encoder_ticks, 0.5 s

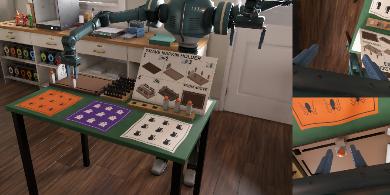R joints 71 66 -88 61 90 -73 -5, 471 -547 90, -1 -1 -100, 1 -100 1, 44. L joints -15 116 27 110 117 -90 29, 374 371 373, 0 0 -100, 0 -100 0, 110. Torso joints 458. Base. Camera 1599 457 634, -82 -38 -42, -43 90 2
2854,2794,1049,2746,3070,1214,1991,44,1883,3373,2350,3297,3384,1019,2383,110,458,0,0,2048

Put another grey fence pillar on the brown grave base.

2939,2824,1036,2916,3047,1137,2133,44,1882,3373,2351,3297,3384,1019,2383,110,458,0,0,2048
